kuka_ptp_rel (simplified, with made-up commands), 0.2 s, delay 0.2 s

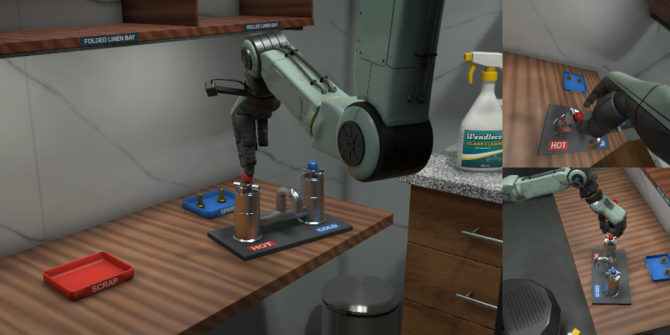R joints 35 -1 110 -10 -74 15, 471 -296 173, 0 0 -100, 63 -78 0, 19, tips 19 29 149, 20 83 151, 8 52 90, -13 48 80. Torso joints 818. Camera -122 720 517, 48 -83 -29, -87 -49 -1

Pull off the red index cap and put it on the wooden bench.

PTP_REL {A1 1.49, A2 0.05, A3 -0.24, A4 3.53, A5 0.51, A6 -4.82}
GRIP(18.7)
